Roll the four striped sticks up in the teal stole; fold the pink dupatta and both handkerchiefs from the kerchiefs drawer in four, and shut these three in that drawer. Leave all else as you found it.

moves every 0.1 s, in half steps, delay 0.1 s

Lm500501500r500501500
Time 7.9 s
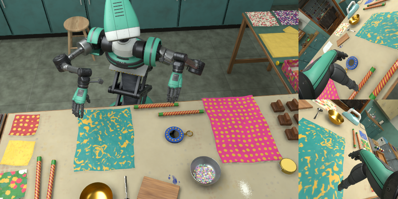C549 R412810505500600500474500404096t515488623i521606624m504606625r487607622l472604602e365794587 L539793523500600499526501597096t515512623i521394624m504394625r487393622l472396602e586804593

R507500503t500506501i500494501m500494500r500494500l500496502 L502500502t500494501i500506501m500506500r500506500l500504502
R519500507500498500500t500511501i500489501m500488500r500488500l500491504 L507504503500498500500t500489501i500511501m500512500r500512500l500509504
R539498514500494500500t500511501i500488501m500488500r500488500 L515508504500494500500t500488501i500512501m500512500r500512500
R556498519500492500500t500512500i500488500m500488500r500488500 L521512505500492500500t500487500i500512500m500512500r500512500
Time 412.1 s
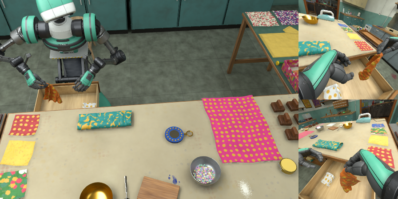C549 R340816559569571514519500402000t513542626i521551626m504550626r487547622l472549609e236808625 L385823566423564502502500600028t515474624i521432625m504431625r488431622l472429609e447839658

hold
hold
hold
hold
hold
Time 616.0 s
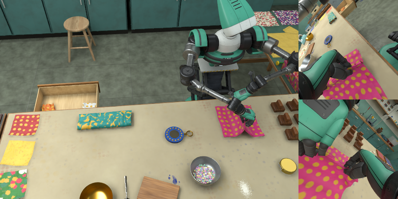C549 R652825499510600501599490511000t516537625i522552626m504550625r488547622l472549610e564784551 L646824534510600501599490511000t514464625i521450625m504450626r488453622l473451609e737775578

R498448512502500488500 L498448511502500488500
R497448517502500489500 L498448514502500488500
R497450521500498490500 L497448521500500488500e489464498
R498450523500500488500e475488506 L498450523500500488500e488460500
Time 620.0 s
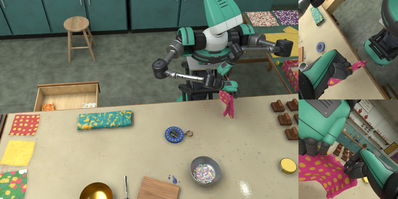C549 R630795527542591505590458510000t516538625i522552626m504550625r488547622l472549610e522783565 L625794562542591505590458509000t514464625i521450625m504450626r488453622l473451609e705752582

B486459499
B485457499
B485454499
B484452499
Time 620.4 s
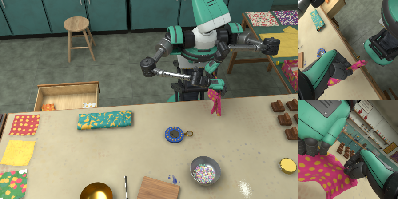C549 R611795531542591505590458509000t516538625i522552626m504550625r488547622l472549610e503783569 L606794566542591504590458509000t514464625i521450625m504450626r488453622l473451609e687752586

B483451499
B482450499
B482448499
B482447499
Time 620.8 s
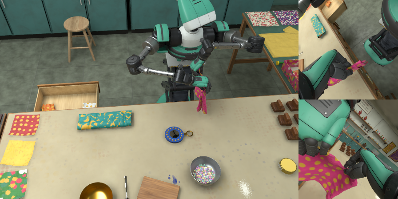C549 R589795535542591505590458509000t516537625i522552626m504550625r488547622l472549610e481783574 L584794571542591504590458509000t514464625i521450625m504450626r488453622l473451609e665752590

B482446499
L498500500 B482445499
B481444499
B481444499
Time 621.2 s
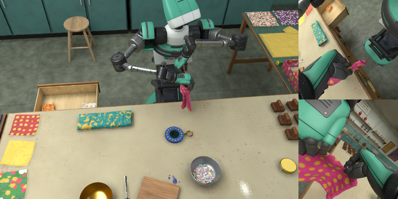C549 R564795541542591504590458509000t516538625i522552626m504550625r488547622l472549610e456783579 L559794576542591504590458509000t514464625i521450625m504450626r488453622l473451609e640752595

B481445499
B481445499
B481446499
B482446499
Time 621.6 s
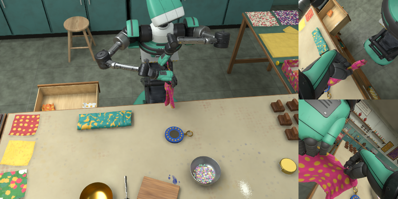C549 R539795546542591504590458508000t516537625i522552626m504550625r488547622l472549610e431783585 L534794581542591504590458508000t514464625i521450625m504450626r488453622l473451609e615752600

B482447498
B482448498
B482450499
B483451499
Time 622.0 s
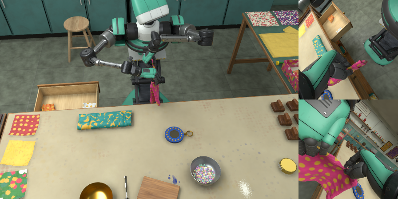C549 R514795551542591504590458508000t516537625i522552626m504550625r488547622l472549610e407783591 L509794587542591504590458508000t514464625i521450625m504450626r488453622l473451609e591752605

B484453499
R500500500 B485455499
B486458499
B486460499
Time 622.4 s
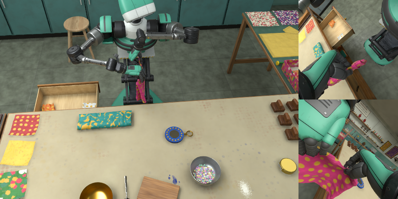C549 R492795556542591504590458508000t516537625i522552626m504550625r488547622l472549610e385783596 L488794592542591504590458508000t514464625i521450625m504450626r488453622l473451609e569752610

B487462499
B488465500
B489468500
B490471499
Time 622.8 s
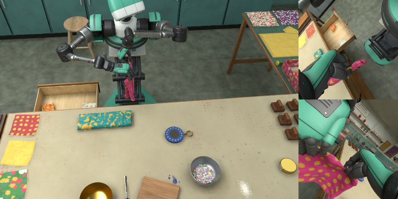C549 R475795560542591504590458508000t516537625i522552626m504550625r488547622l472549610e368783600 L470794596542591504590458508000t514464625i521450625m504450626r488453622l473451609e552752614

B491474499
B492477500
B493480500
B495483499
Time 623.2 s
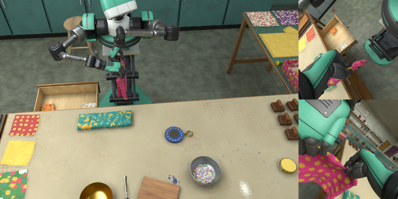C549 R463795563542591504590458507000t516537625i522552626m504550625r488547622l472549610e356783603 L458794598542591504590458507000t514464625i521450625m504450626r488453622l473451609e540752617

B496487499
B497491500
B498495500
B499497500
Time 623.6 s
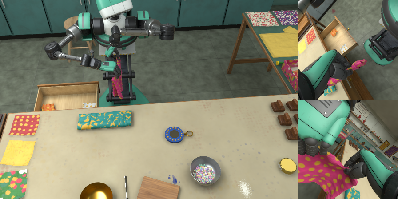C549 R456795564542591504590458507000t516537625i522552626m504550625r488547622l472549610e350783605 L452794600542591504590457507000t514464625i521450625m504450626r488453622l473451609e534752618

B500494500
B500486500
B500476500
B499466500
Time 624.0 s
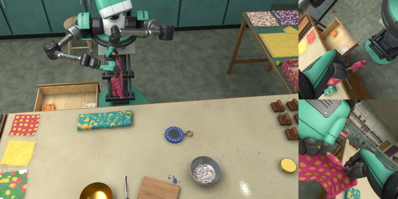C549 R455795564541591504591458507000t516538625i522552626m504550625r488547622l472549610e347783605 L450794600542591503591458507000t514464625i521450625m504450626r488453622l473451609e531752618

B499458500
B499452500
B500448500
B500444500
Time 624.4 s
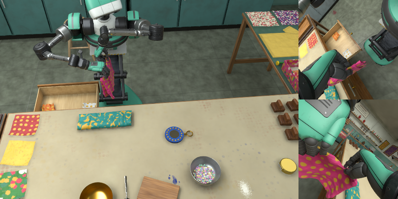C549 R436795563542591504591458507000t516538625i522552626m504550625r488547622l472549610e329783603 L432794598542591503590458507000t514464625i521450625m504450626r488453622l473451609e514752616

B500443500
B499443499
B499445499
B499449500
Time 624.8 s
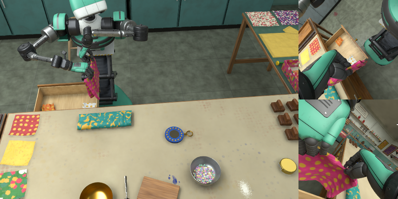C549 R412795560542591504590458507000t516538625i522552626m504550625r488547622l472549610e305783601 L407794596542591504590458507000t514464625i521450625m504450626r488453622l473451609e489752614

B500456500
B500463500
B500471500
B500481500
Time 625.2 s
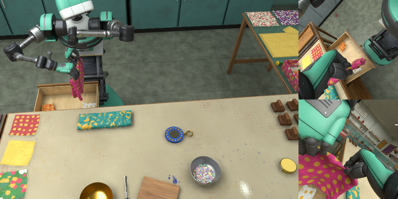C549 R391795559542591504590458507000t516538625i522552626m504550625r488547622l472549610e285783599 L387794594543590503590457507000t514464625i521450625m504450626r488453622l473451609e469752612

B500491500
hold
hold
hold
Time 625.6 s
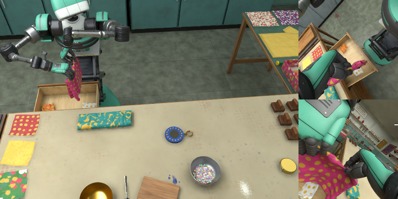C549 R386795558542591504590458507000t516538625i522552626m504550625r488547622l472549610e280783599 L382794594542590503590457507000t514464625i521450625m504450626r488453622l473451609e464752612

hold
hold
hold
hold
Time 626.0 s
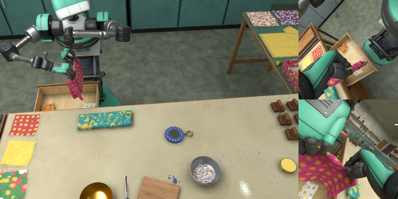C549 R387795558542591504590458507000t516538625i522552626m504550625r488547622l472549610e280783599 L382794594542591503590458507000t514464625i521450625m504450626r488453622l473451609e464752612

hold
hold
hold
hold
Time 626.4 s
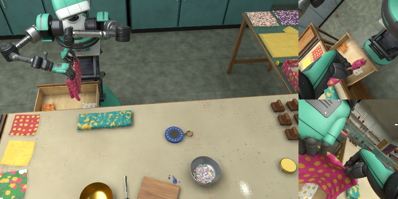C549 R387795558542591504590458507000t516538625i522552626m504550625r488547622l472549610e280783599 L383794594542591503590458507000t514464625i521450625m504450626r488453622l473451609e464752612

hold
hold
hold
hold
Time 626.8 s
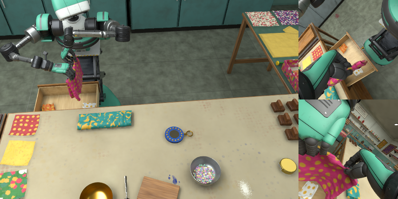C549 R387795558542591504590458507000t516538625i522552626m504550625r488547622l472549610e280783599 L383794594542591503590458507000t514464625i521450625m504450626r488453622l473451609e464752612

hold
hold
hold
hold
